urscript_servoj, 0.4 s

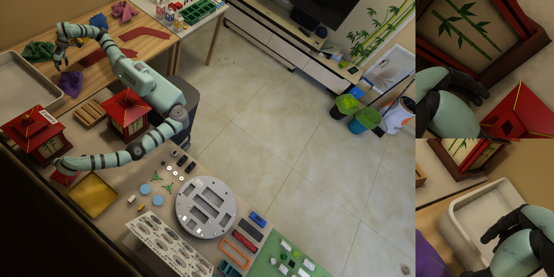R joints -34 73 95 123 141 -105 37, 357 -459 173, 0 0 -100, 98 20 0, 27, tips 13 12 104, 13 67 105, 5 37 62. L joints 110 23 -44 36 118 -94 -18, 721 -20 70, 0 -1 -100, -20 98 0, 56, tips 13 -5 105, 18 -74 105, 4 -74 105. Torso joints 58. Base. Camera 826 622 1320, -51 -15 -85, -59 77 22
servoj([-0.5975, 1.2702, 1.6536, 2.1446, 2.4543, -1.8244, 0.6402]) # right
rq_move(171) # right
set_thumb([0.013, 0.012, 0.104]) # right
set_index([0.013, 0.067, 0.105]) # right
set_middle([0.005, 0.037, 0.062]) # right
servoj([1.9263, 0.3991, -0.7625, 0.6217, 2.0578, -1.6331, -0.3144]) # left
rq_move(78) # left
set_thumb([0.013, -0.005, 0.105]) # left
set_index([0.018, -0.074, 0.105]) # left
set_middle([0.004, -0.074, 0.105]) # left
set_torso([0.058])
set_base([0.000, 0.000, 0.0000])

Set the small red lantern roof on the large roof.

rq_move(169) # right
servoj([1.9051, 0.3729, -0.7608, 0.5738, 2.0293, -1.5938, -0.3678]) # left
rq_move(79) # left
set_middle([0.003, -0.074, 0.105]) # left
set_base([0.000, 0.000, 0.0002])
